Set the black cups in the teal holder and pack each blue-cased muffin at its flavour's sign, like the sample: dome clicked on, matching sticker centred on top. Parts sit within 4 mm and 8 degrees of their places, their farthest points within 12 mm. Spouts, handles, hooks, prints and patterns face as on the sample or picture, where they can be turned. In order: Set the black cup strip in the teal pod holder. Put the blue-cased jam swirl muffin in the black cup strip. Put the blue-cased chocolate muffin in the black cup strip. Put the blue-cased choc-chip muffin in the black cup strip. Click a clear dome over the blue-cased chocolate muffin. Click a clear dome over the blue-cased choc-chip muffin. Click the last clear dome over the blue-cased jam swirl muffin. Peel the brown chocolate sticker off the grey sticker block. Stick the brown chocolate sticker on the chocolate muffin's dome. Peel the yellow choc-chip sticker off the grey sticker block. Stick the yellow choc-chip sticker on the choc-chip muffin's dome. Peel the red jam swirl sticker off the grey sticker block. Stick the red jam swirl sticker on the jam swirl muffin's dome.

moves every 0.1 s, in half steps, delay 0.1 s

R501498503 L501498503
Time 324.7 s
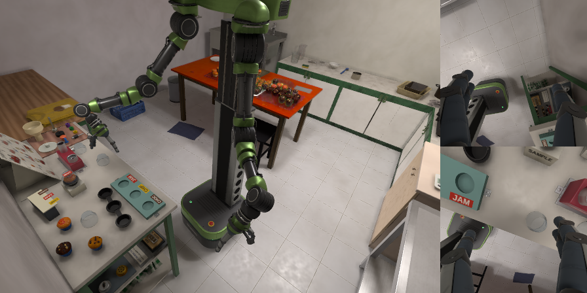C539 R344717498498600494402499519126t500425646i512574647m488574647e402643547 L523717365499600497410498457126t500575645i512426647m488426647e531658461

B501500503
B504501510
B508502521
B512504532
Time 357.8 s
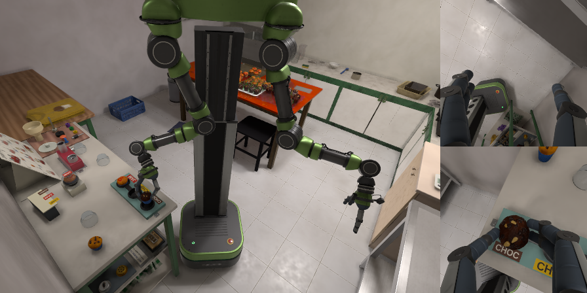C539 R416734432488584448403500522044t500469646i512530647m488531647e483655484 L655717400502600497479498402126t500575645i512426647m488426647e585657465

hold
R498514498
R497528496
R499542496
R498546498
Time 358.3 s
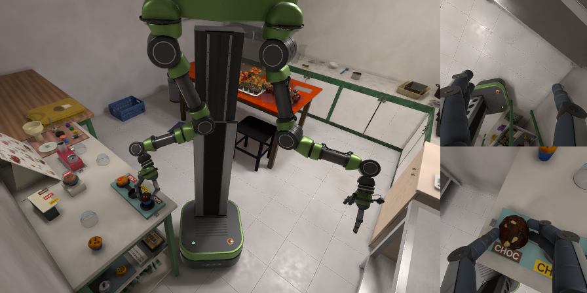C539 R416735432488584448403500522044t500469646i512530647m488531647e483656484 L655717400502600497479498402126t500575645i512426647m488426647e585657465

R498542502
R498532502
R498520502
hold
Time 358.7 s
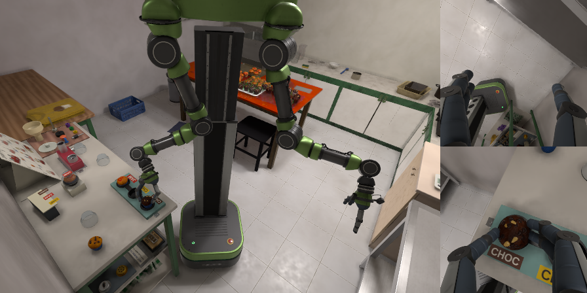C539 R416742431488584448402500522044t500469646i512530647m488531647e480657484 L655717400502600497479498402126t500575645i512426647m488426647e585657465

hold
hold
hold
Rt500500499i500501500m500500499
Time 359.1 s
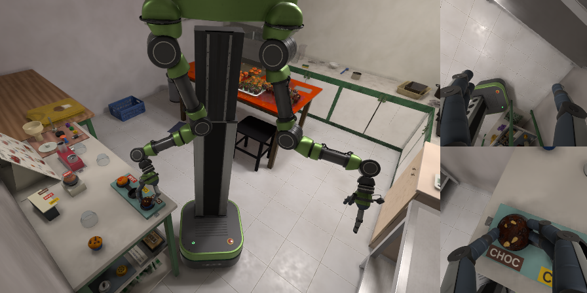C539 R416743431488584448403500522044t500469646i512530647m488531647e480657483 L655717400502600497479498402126t500575645i512426647m488426647e585657465

Rt500495500i500505500m500504500
Rt500491500i500509500m500509500
Rt500490500i500510500m500510500
Ri500507500m500507500
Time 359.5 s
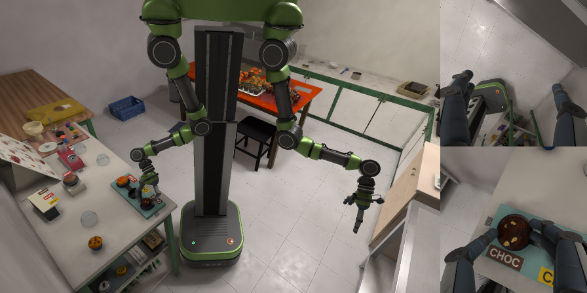C539 R416743431488584448403500522055t500463646i512536647m488536647e480657483 L655717400502600497479498402126t500575645i512426647m488426647e585657465

hold
hold
hold
R498490502
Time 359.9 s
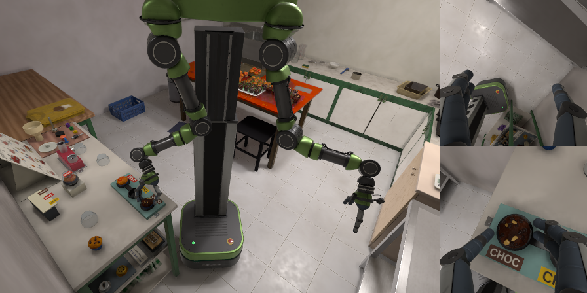C539 R416743431488584448403500522065t500458645i512540647m488540647e480657483 L655717400502600497479498402126t500575645i512426647m488426647e585657465

R498472500
R487456488500502500500
R469446467502504500500
R447450441502506500500
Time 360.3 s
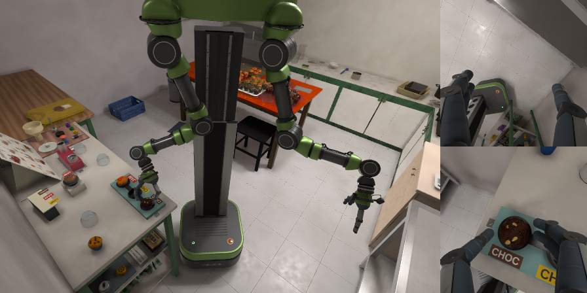C539 R416739430488585448403500523065t500458645i512541647m488540647e481657484 L655717400502600497479498402126t500575645i512426647m488426647e585657465

R426460415502508500500
R414474397502510500500
R406484386500510500500
R405490384500510498500
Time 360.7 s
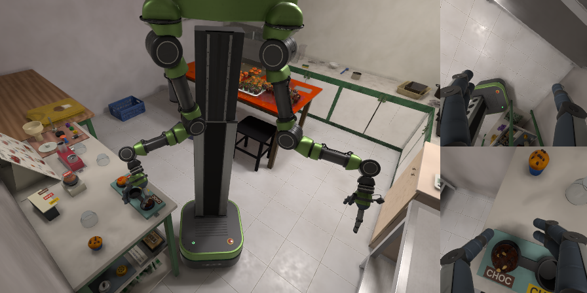C539 R405733417485586450404499527065t500458645i512541647m488540647e471660487 L655717401502600497479498402126t500575645i512426647m488426647e585657465

R405492384500510498500
R405496384502510500500
R405500384502510500500
R408504388502510500500
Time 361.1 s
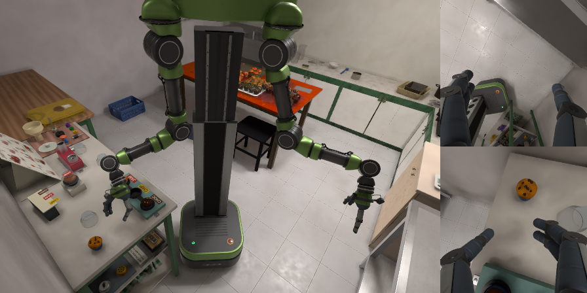C539 R390732399483586452405500532065t500458645i512541647m488540647e453663480 L655717400502600497479498402126t500575645i512426647m488426647e585657465

R411510393500510500500
R422516407500510500500
R441524430500508500500
R463522456
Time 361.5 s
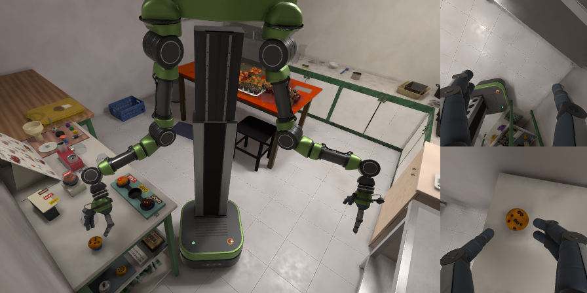C539 R376734382481587454407500538065t500458645i512541647m488540647e437663468 L655716400502600497479498402126t500575645i512426647m488426647e585657465

R482516479
hold
hold
hold
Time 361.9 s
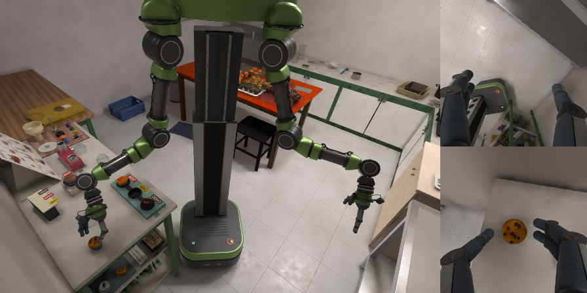C539 R373737378480587454408500539065t500458645i512541647m488540647e431662463 L655716400502600497479498402126t500575645i512426647m488426647e585657465

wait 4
R500498502
hold
hold
R500512500
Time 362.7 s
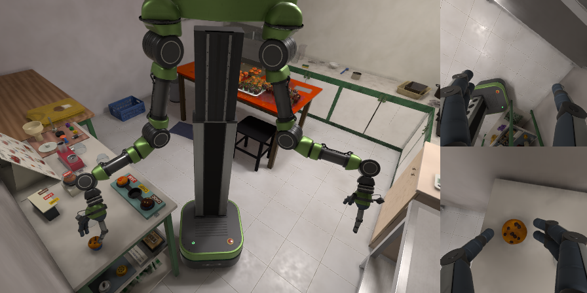C539 R373737378480587454408500539065t500458645i512541647m488540647e431662463 L655716400502600497479498402126t500575645i512426647m488426647e585657465

R500526500
R500542500
R500548502
R500546502
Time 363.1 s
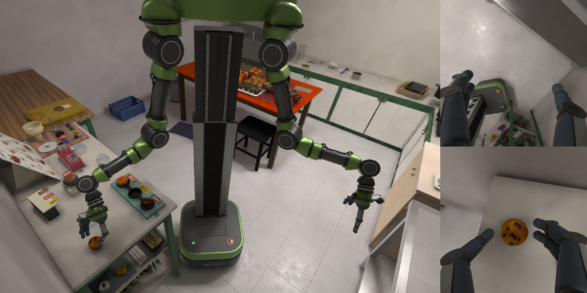C539 R373741377480587454408500539065t500458645i512541647m488540647e430661462 L655716400502600497479498402126t500575645i512426647m488426647e585657465

R500536502
R500522502
hold
hold
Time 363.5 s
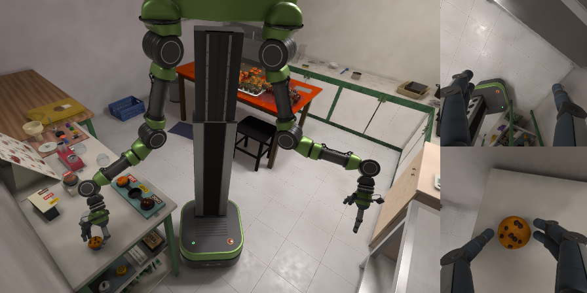C539 R373747378480587454408500539065t500458645i512541647m488540647e427661460 L655716400502600497479498402126t500575645i512426647m488426647e585657465

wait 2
Rt500509500i500492500m500495500
Rt500510500i500490500
Rt500505500i500495500m500495500
Rt500504500i500495500m500495500
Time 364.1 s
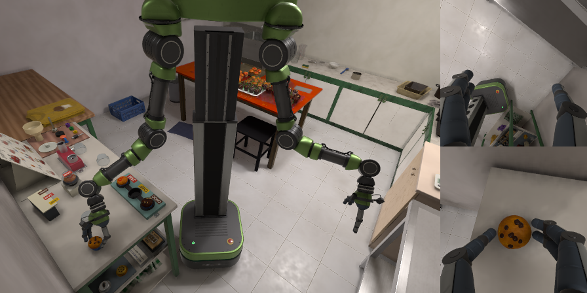C539 R373747378480587454408500539056t500464645i512536647m488538647e427661460 L655716400502600497479498402126t500575645i512426647m488426647e585657465

Rm500495500
Rt500501500i500499500m500499500
Rt500504499i500497499m500498499
Ri500497499m500498499
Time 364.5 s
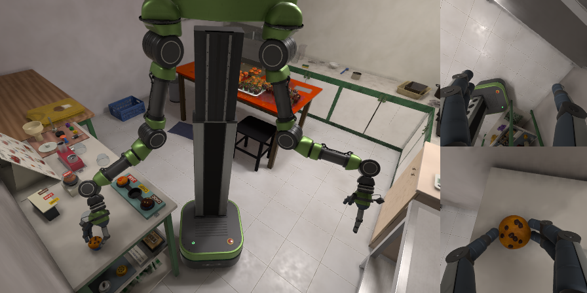C539 R373747378480587454408500539049t500467645i512532647m488533647e427661460 L655716400502600497479498402126t500575645i512426647m488426647e585657465

Rm500498500
hold
Rt500502500i500498500m500498500
hold
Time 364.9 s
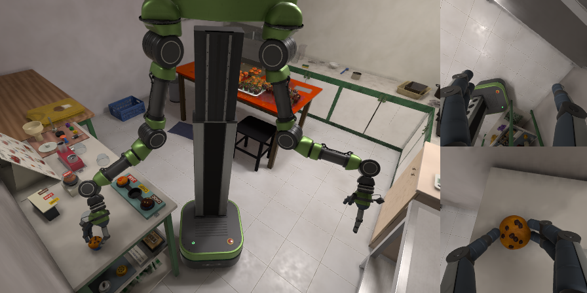C539 R373747378480587454408500539045t500469645i512531646m488532646e427661460 L655716400502600497479498402126t500575645i512426647m488426647e585657465

Rt500502500i500497500
Rt500502500
hold
hold
R498486502500502500500t500501500i500499500
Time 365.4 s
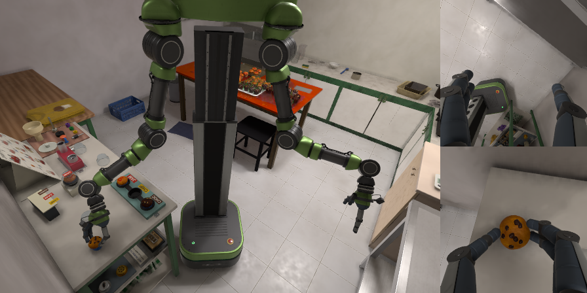C539 R373747378480587454408500539043t500470645i512529646m488531646e427661460 L655716400502600497479498402126t500575645i512426647m488426647e585657465

R499468504500504500500
R502446520500512500500
R507430544500520500500m500500501
R513428575500528500500t500501500i500499500
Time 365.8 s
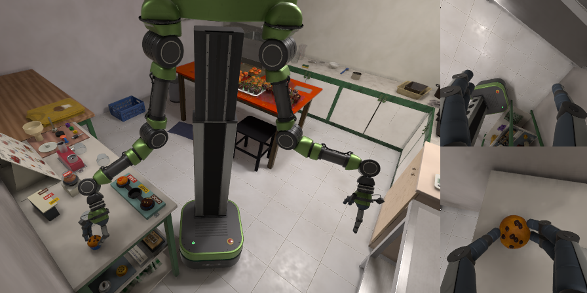C539 R373744378479587455409500541044t500470645i512530646m488531646e429661462 L655716400502600497479498402126t500575645i512426647m488426647e585657465

R518434602500534500500
R526448621500538500500
R530462631500540500500
R535472634498540500500
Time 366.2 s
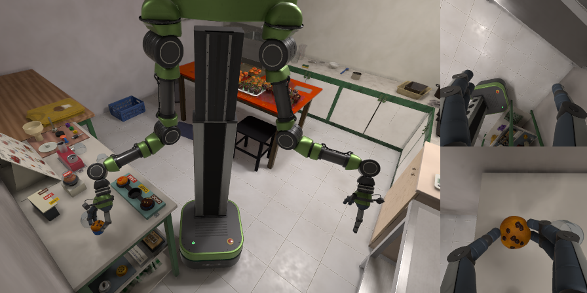C539 R375734389473587458415500553044t500470645i512530647m488532647e444664474 L655716400502600497479498402126t500575645i512426647m488426647e585657465

R537480635498540500500
R541486635500540500500
R543492634500540500500
R549496633500540500500
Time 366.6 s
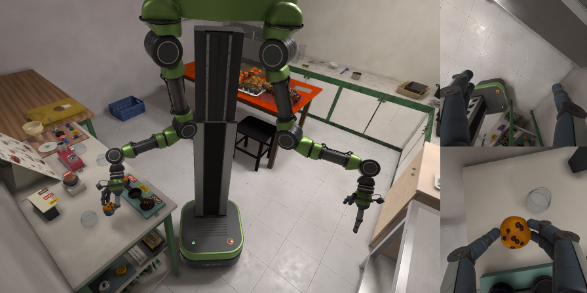C539 R381729413464587465431500572044t500470645i512530647m488532647e463662484 L655716400502600497479498402126t500575645i512426647m488426647e585657465

R553500632500540500500
R554506626502538500500
R554512618502536500500
R545522593502530502500
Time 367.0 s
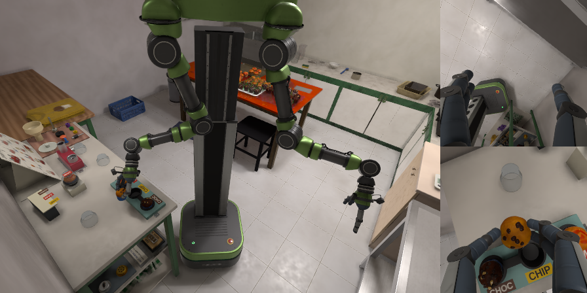C539 R389729434458587473448501585044t500470645i512530647m488532647e483656484 L655717400502600497479498402126t500575645i512426647m488426647e585657465

R534530567500524502500
R518528539500516500500
R508518521
R502508510502504500500
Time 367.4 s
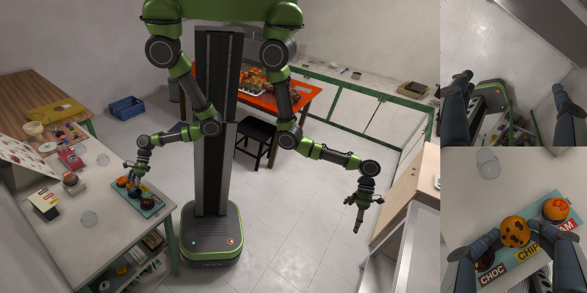C539 R395733447454586480461500592044t500470645i512530647m488532647e493651476 L655717400502600497479498402126t500575645i512426647m488426647e585657465

R499502506502502500500
hold
R498500502
R498504502
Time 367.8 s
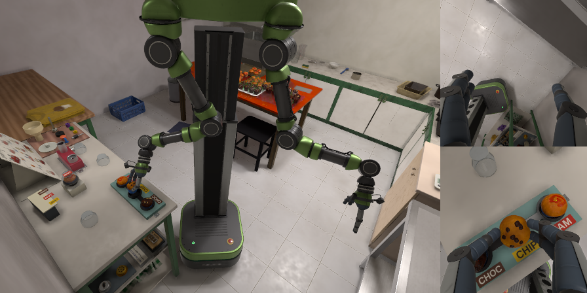C539 R395734448454587482463500593044t500470645i512530647m488532647e493651475 L655717401502600497479498402126t500575645i512426647m488426647e585657465

R498518502
R497532505
R496542503
R496544503
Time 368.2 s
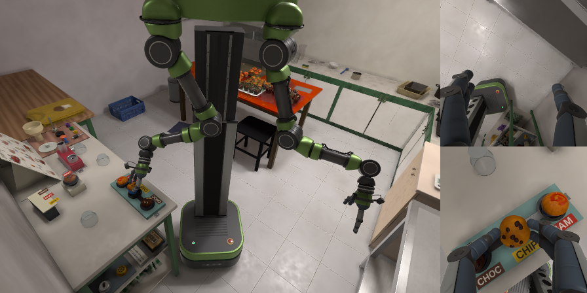C539 R396735448454587482463500593044t500470645i512530647m488532647e493651475 L655717400502600497479498402126t500575645i512426647m488426647e585657465

R496538503
R496530503
R498518502
hold
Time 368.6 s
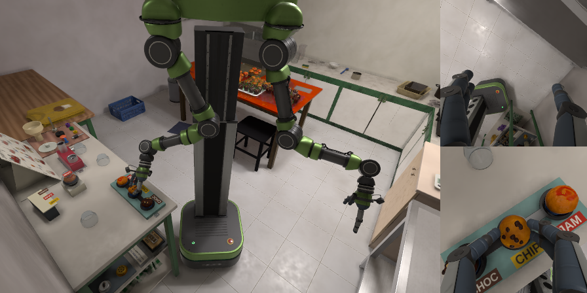C539 R395742448454587482463500593044t500470645i512530647m488532647e490653475 L655717400502600497479498402126t500575645i512426647m488426647e585657465

hold
hold
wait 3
R496500503
hold
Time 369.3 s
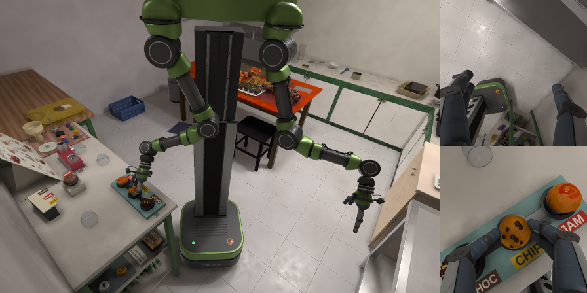C539 R395743448454587482463500593044t500470645i512530647m488532647e490653475 L655717400502600497479498402126t500575645i512426647m488426647e585657465

hold
hold
Rt500500501i500499500m500500499
Rt500495501i500505501m500505500
Rt500487500i500512500m500511500
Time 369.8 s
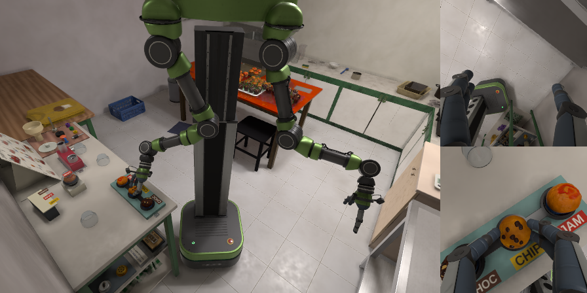C539 R395743448454587482463500593045t500469646i512530647m488532647e489653474 L655717400502600497479498402126t500575645i512426647m488426647e585657465

Rt500485500i500515500m500514500
Rt500487499i500512499
Rt500493500
hold
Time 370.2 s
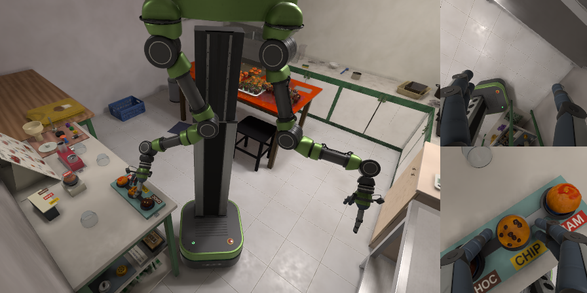C539 R395743448454587482463500593073t500454646i512544647m488544647e489653474 L655717400502600497479498402126t500575645i512426647m488426647e585657465

Rt500499500
R498496500i500501500
R498484500
R498466502
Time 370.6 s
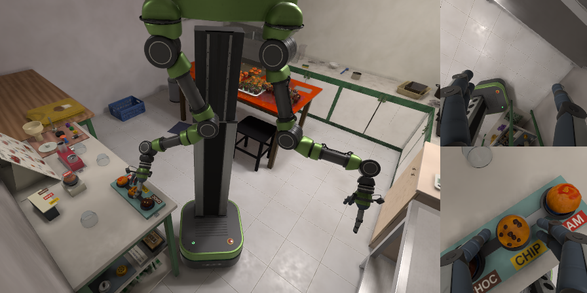C539 R395743448454587482463500593077t500452646i512546646m488546647e489653475 L655717400502600497479498402126t500575645i512426647m488426647e585657465

R498448502
R498438502
R498440502
R498452502
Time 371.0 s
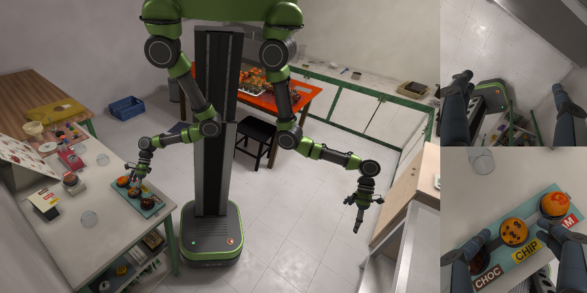C539 R395735448454587482463500593077t500452646i512546647m488546647e492652475 L655717400502600497479498402126t500575645i512426647m488426647e585657465

R498470502
hold
hold
hold
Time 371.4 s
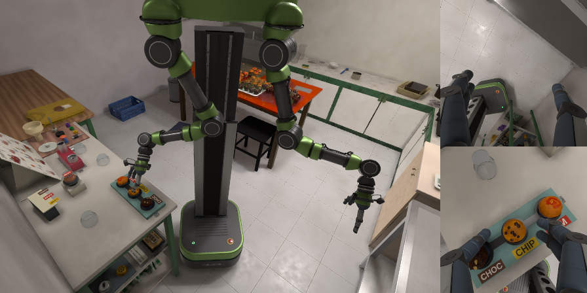C539 R395730448454587482463500593077t500452646i512546647m488546647e494650474 L655717400502600497479498402126t500575645i512426647m488426647e585657465

hold
B499499500
B496494497
B490486493
B483477488
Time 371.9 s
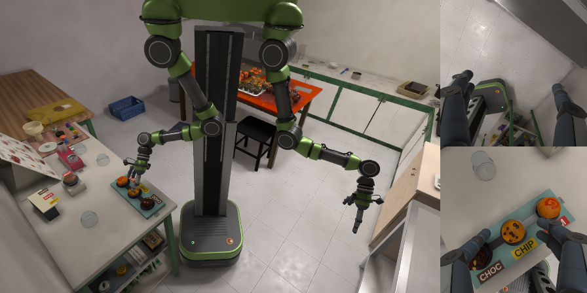C539 R394730449453587482463499593077t500452646i512546647m488546647e493650475 L654717400501600497478498402126t500575645i512426647m488426647e584657465

B476469485
R489502506 B470462481
B465456478
B462451475
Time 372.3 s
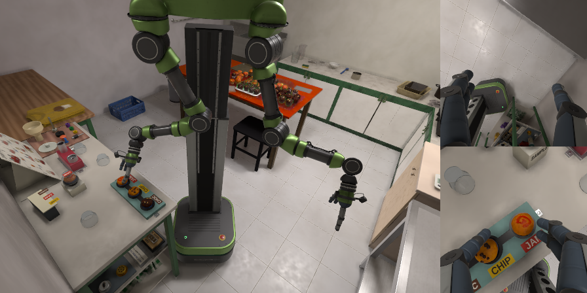C539 R377730464453587484468499595077t500452646i512546647m488546647e479651483 L634717403502600497474498404126t500575645i512426647m488426647e569658471

B459448473
B458446472
B457446472
B458446473
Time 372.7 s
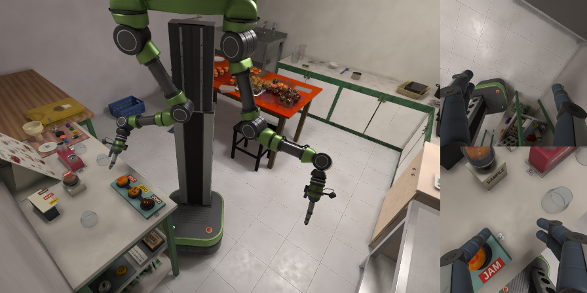C539 R355730487452587488474500597077t500452646i512546647m488546647e456650501 L607717408501600497467498406126t500575645i512426647m488426647e545657481

B460449474
R499500503 B463452475
B467458478
B472464481
